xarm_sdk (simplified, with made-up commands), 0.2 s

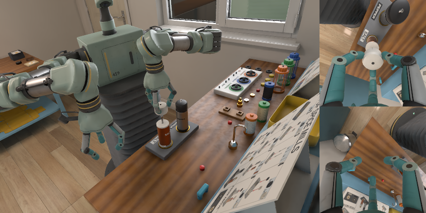R 515 -260 235, 0 0 -100, -43 90 0, 60, tips 0 -38 146, 33 19 146, -33 19 146. L 431 -5 225, 1 1 -100, 24 97 1, 45, tips 0 31 146, 27 -15 146, -26 -15 146. Base. Camera 1023 -326 680, -73 39 -56, 54 84 -11
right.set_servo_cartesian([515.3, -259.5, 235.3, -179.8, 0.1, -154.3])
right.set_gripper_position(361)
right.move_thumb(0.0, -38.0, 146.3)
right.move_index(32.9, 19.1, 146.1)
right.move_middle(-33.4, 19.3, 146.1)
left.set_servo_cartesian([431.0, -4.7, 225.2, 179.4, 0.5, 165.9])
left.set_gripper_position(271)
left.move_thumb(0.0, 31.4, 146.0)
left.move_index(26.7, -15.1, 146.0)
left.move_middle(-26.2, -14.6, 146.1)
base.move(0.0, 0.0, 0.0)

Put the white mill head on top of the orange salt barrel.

right.set_servo_cartesian([515.4, -260.1, 235.0, -179.9, 0.1, -154.4])
right.set_gripper_position(363)
right.move_thumb(0.0, -37.9, 146.3)
right.move_index(33.0, 19.2, 146.0)
right.move_middle(-33.1, 19.0, 146.1)
left.set_servo_cartesian([430.6, -4.9, 211.5, 179.3, 0.5, 165.9])
left.set_gripper_position(183)
left.move_thumb(0.0, 21.0, 142.5)
left.move_index(14.6, -7.3, 141.8)
left.move_middle(-14.1, -6.9, 141.1)
base.move(0.0, -0.1, 0.0)
